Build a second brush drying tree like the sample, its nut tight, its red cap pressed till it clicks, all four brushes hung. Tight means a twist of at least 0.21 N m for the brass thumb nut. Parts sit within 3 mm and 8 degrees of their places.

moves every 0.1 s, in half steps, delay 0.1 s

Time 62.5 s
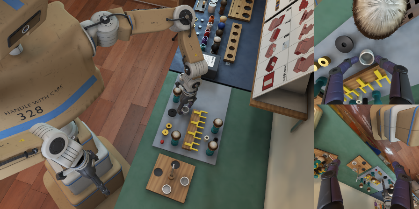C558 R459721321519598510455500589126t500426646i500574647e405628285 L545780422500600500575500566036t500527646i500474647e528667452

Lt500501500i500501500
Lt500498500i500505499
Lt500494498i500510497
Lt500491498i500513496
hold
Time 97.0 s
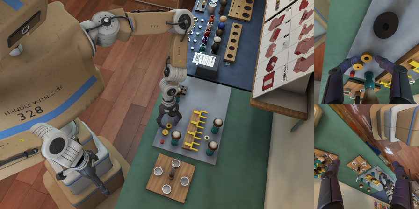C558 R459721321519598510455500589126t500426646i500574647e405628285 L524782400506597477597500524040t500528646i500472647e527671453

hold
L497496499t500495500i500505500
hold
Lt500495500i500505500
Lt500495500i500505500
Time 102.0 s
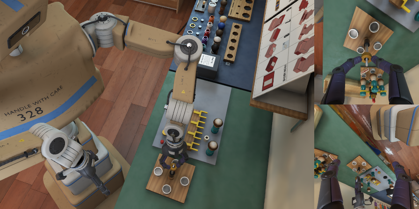C558 R459721321519598510455500589126t500426646i500574647e405628285 L525751338504597477598501518021t500519645i500481646e531661403

hold
L497514499
L497534499
L497542499
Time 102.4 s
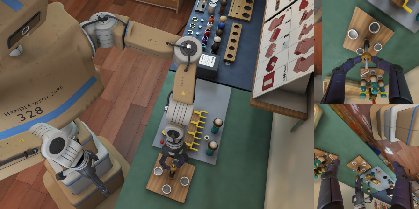C558 R459721321519598510455500589126t500426646i500574647e405628285 L525755338504597477598501518021t500519645i500481646e530663402

L497544502
L497542502
L496534501
L496522501
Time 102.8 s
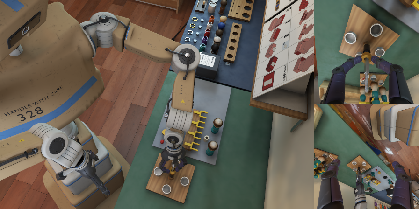C558 R459721321519598510455500589126t500426646i500574647e405628285 L525765338504597477598501518021t500519645i500481646e529669401

L498514501
L498504501
L496498501
hold
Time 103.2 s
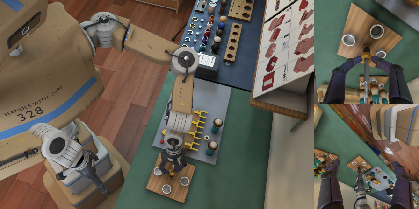C558 R459721321519598510455500589126t500426646i500574647e405628285 L525767338504597477598501518021t500519645i500481646e529671401

hold
Lt500496499i500506498
L497494499t500500499i500501500
Lt500502500i500498500
L497492499t500504500i500496500
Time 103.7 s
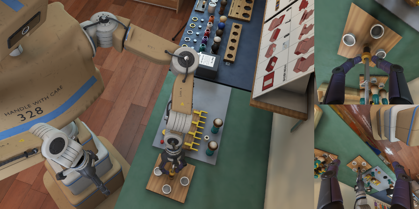C558 R459721321519598510455500589126t500426646i500574647e405628285 L525767338504597477598501518024t500521645i500480646e529671401

L498480501t500504500i500495500
L497464502t500504500
L497440502
L498418501t500502500
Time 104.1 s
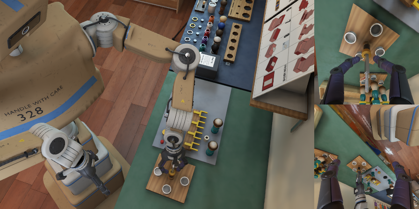C558 R459721321519598510455500589126t500426646i500574647e405628285 L525760338504597477598500518033t500525645i500475646e530666402

L502400503500498500500i500499500e507442507
Re502502499 L509400513503492501500e507438514
L525424531502480499500
L543462551502470499500
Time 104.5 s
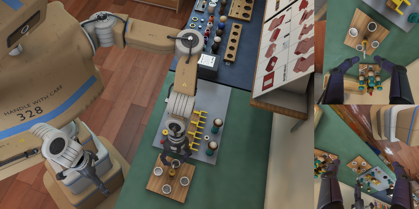C558 R459721321519598510455500589126t500426646i500574647e405628285 L528741342506597477597500526035t500526645i500474646e532655408

L553494561501464497500
L553518561501462497500
L551528560499464496500
L554528560498462494500
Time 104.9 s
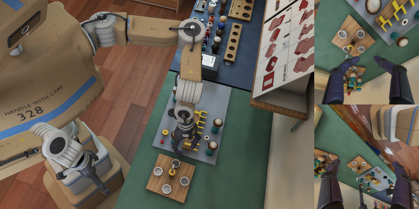C558 R459721321519598510455500589126t500426646i500574647e405628285 L541743355514597479586498551035t500526645i500474646e534657419

L553528561497462495500
L554528563497462495500
L553526561494464494500e497512538
L553528561494462494500
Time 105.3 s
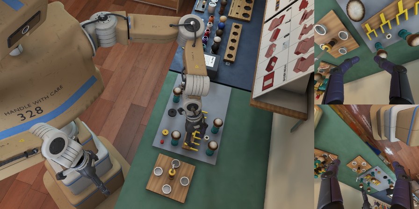C558 R459721321519598510455500589126t500426646i500574647e405628285 L553750369523596482568498573035t500526645i500474646e534660430

L554530560494462494500
L550538558494466494500
L542556549494470494500
L530568535494478494500
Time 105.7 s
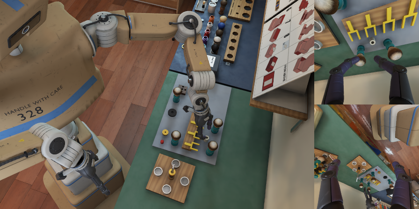C558 R459721321519598510455500589126t500426646i500574647e405628285 L565761381530594485546499589035t500526645i500474646e532665437

L515560519
L503544508499496498500
L496520501
hold
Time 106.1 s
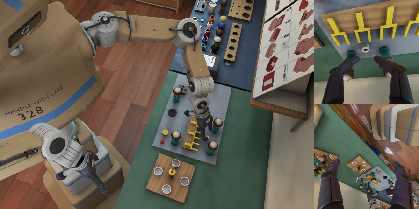C558 R459721321519598510455500589126t500426646i500574647e405628285 L567771384533593486541500591035t500526645i500474646e532670436

L494498499
hold
L497496499
hold
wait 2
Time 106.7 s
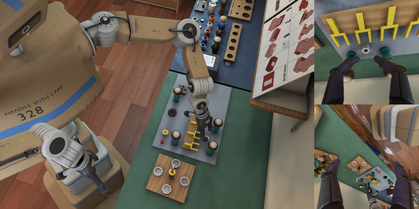C558 R459721321519598510455500589126t500426646i500574647e405628285 L567771384533593485541500591035t500526645i500474646e532670436

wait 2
L497512499
L496528498
L496532498499502498500
L496530501e498516482
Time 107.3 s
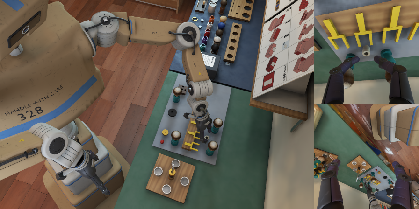C558 R459721321519598510455500589126t500426646i500574647e405628285 L567776383533593485542500591035t500526645i500474646e531674434

L496522501
L498516501
L498508501
hold
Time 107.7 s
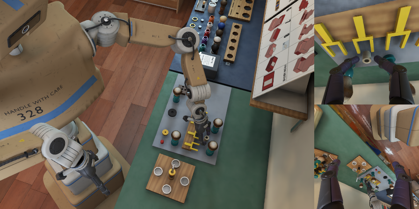C558 R459721321519598510455500589126t500426646i500574647e405628285 L567781383533593485542500591035t500526645i500474646e531676432

L496496501
hold
Lt500496500i500505500
hold
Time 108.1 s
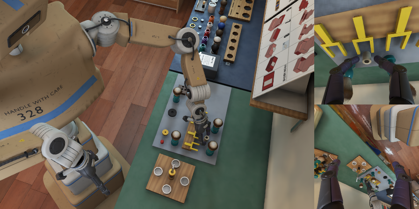C558 R459721321519598510455500589126t500426646i500574647e405628285 L567781383533593485542500591034t500525645i500475646e531676432

hold
Lt500496500i500505500
Li500504500
Lt500497500i500504500
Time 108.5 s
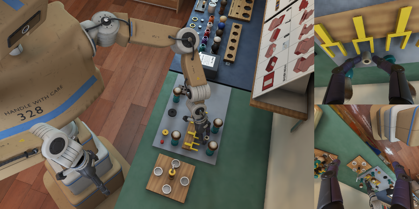C558 R459721321519598510455500589126t500426646i500574647e405628285 L567781383533593485542500591022t500520645i500481646e531676432

Lt500497500i500505500
Lt500497500
Lt500501501i500501500
Lt500498499i500505498
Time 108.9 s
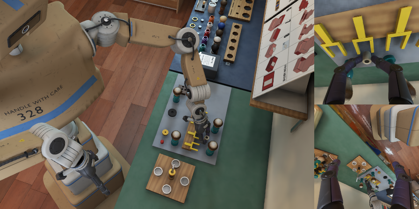C558 R459721321519598510455500589126t500426646i500574647e405628285 L567781383533593485542500591019t500519646i500483647e531676432

Lt500494498i500510496
Lt500491497i500512495
hold
L496492501t500491497i500511496
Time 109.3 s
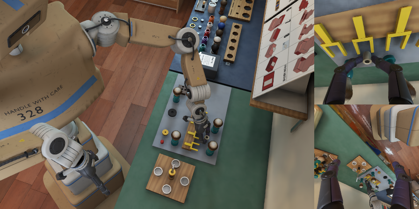C558 R459721321519598510455500589126t500426646i500574647e405628285 L567781383533593485542500591016t500518646i500485646e531676432

L496474501
L492452496500502500500t500492497
L472442473501514502500
L450438449502524503500
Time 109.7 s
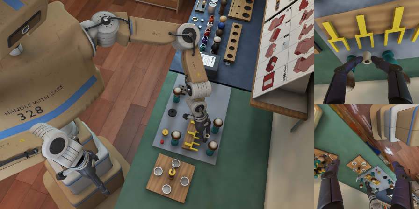C558 R459721321519598510455500589126t500426646i500574647e405628285 L564773381532593483546500589016t500518646i500485646e532671434

L438436438502530503500
L434438433501532502500e507474467
L430436431501534502500
L431436433501534502500
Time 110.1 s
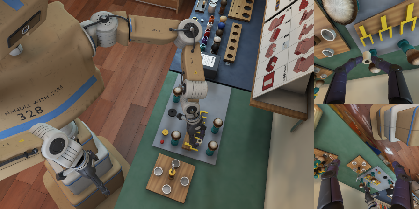C558 R459721321519598510455500589126t500426646i500574647e405628285 L551760366526594477565500576016t500517645i500485646e533665430

L431436433501534502500
L433436434501534502500
L433436432500532500500
L435438435500532500500e496470443
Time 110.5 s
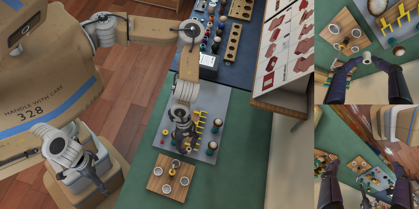C558 R459721321519598510455500589126t500426646i500574647e405628285 L537746351520594472582500557016t500517645i500485646e534660420

Re503504501 L436440437499532498500e495466446
L441448443497528499500e493470449
L460476464498518501500
L478502481500510500500
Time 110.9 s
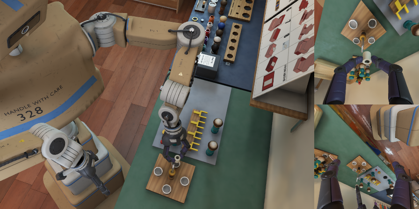C558 R459721321519598510455500589126t500426646i500574647e405629285 L526737340514593467592500540016t500517645i500485646e533654410

L490508492
hold
hold
hold
hold
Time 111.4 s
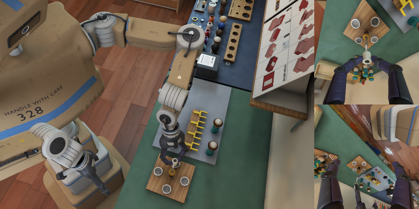C558 R459721321519598510455500589126t500426646i500574647e405629285 L525738339514593467592500538016t500517645i500485646e532655409

hold
hold
L494508499499500498500
L494518499
L496522498
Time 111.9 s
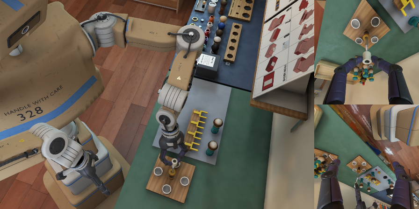C558 R459721321519598510455500589126t500426646i500574647e405629285 L525741338514593467592500538016t500517645i500485646e532657409

L496524501
L496526501
L496524501
L497516499
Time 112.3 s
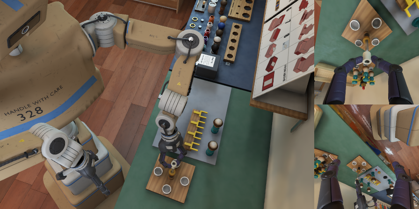C558 R459721321519598510455500589126t500426646i500574647e405629285 L524747338514593467592500538016t500517645i500485646e532660408

L498510501
L498508501
L498506501
L496502501
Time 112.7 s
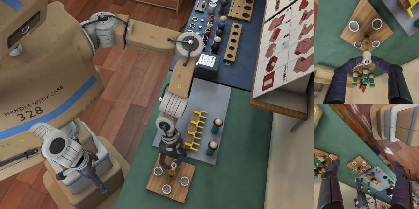C558 R459721321519598510455500589126t500426646i500574647e405629285 L525750338514593467592500538016t500517645i500485646e532662408

hold
hold
hold
L496518501
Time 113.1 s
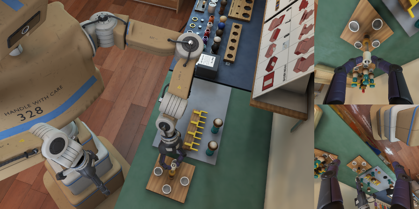C558 R459721321519598510455500589126t500426646i500574647e405629285 L524750338514593467592500538016t500517645i500485646e532662408

L496540501
L498548501
L498546501
L496534501
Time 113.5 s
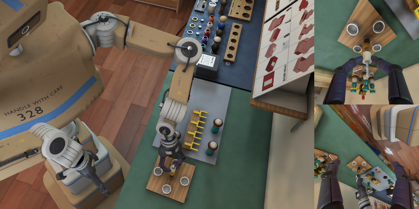C558 R459721321519598510455500589126t500426646i500574647e405629285 L525760338514593467592500538016t500518645i500485646e531669407

L496518501
L497506499
hold
L497498502
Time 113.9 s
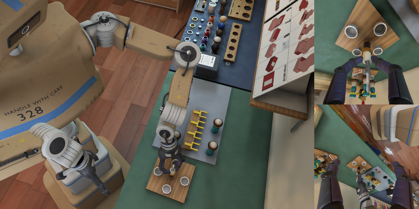C558 R459721321519598510455500589126t500426646i500574647e405629285 L524763338514593467592500538016t500518645i500485646e531670407

hold
Lt500493498i500508498
L497496499t500498499i500503499
L497494499t500501500i500499500
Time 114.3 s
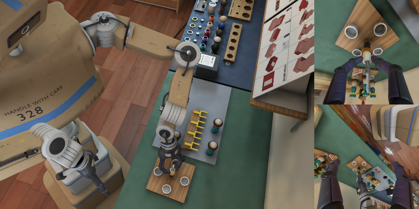C558 R459721321519598510455500589126t500426646i500574647e405629285 L524763338514593467592500538017t500518646i500485646e531670407

Lt500503500i500497500
L497492499t500505500i500495500
L498484501t500518500i500482500
L497472502t500519500i500479500
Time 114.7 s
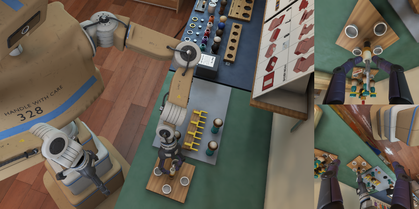C558 R459721321519598510455500589126t500426646i500574647e405629285 L525761338514593467592500538040t500530646i500474647e531670407

L497450507500502500500t500514500i500483500e505468504
L501434516502504499500
L511452550502508499500
L519480583503514501500
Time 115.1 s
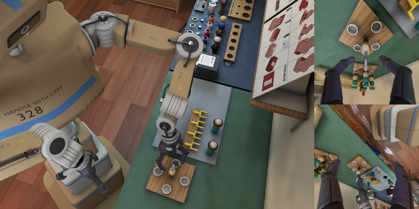C558 R459721321519598510455500589126t500426646i500574647e405629285 L526751343514593467594499535061t500539646i500462646e533663414

L524496602503518501500
L525500603503518501500
L521500601504518499500
L519500600504518499500
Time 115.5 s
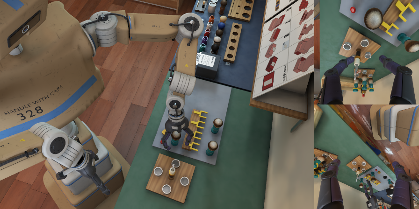C558 R459721321519598510455500589126t500426646i500574647e405629285 L531751366509594467597498522061t500540646i500462646e533662437

L520502602503518501500
L519502600504518502500
L518500603503518501500
L518500603503518501500
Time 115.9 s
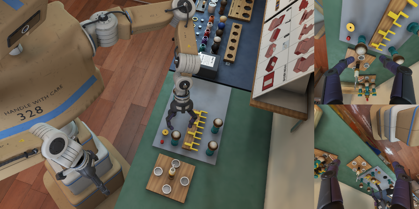C558 R459721321519598510455500589126t500426646i500574647e405629285 L536752388504595468600499509061t500540646i500461646e525660459

L515500603503518501500
L515500603503518501500
L514502604500518500500
L511502600500518500500e456502546
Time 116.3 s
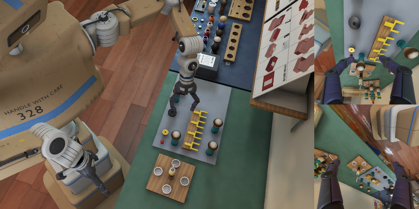C558 R459721321519598510455500589126t500426646i500574647e405629285 L539753411499595468600499495062t500540646i500461646e514659474

L511500603503518501500
L511500603503518501500
L508500603500518500500
L508504603500518500500
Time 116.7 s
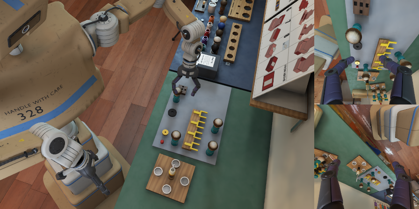C558 R459721321519598510455500589126t500426646i500574647e405629285 L541754434494595469598500481062t500540646i500461646e506658482

L507518598502516499500
L506536589503514501500
L504558567501512502500
L499570539500508500500
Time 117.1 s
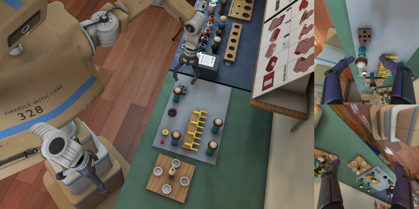C558 R459721321520598510455500589126t500426646i500574647e405629284 L543764454489595470595501470062t500540646i500461646e508658480

L499558520
L497540507
L496518501
L496502501
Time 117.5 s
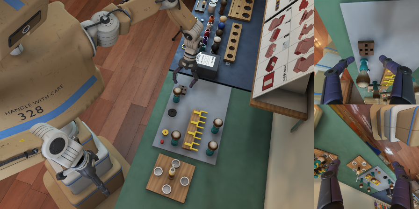C558 R459721321519598510455500589126t500426646i500574647e405629284 L543772455489595470595501469062t500540646i500461646e512661476

hold
hold
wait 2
L498496497
hold
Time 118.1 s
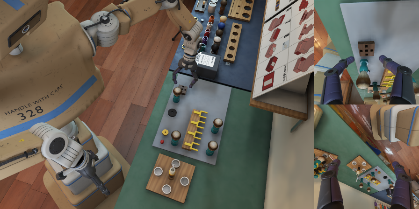C558 R459721321519598510455500589126t500426646i500574647e405629285 L543772455490595470595500469062t500540646i500461646e512661476

hold
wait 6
L497496502
hold
hold
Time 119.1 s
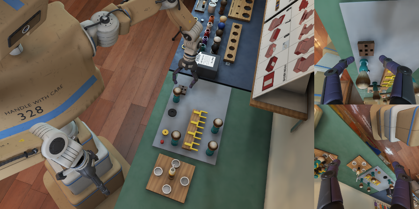C558 R459721321519598510455500589126t500426646i500574647e405629284 L543772455490595470595500469062t500540646i500461646e512661476

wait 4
L496512498
L495528496502500499500
L496532498
L497530499
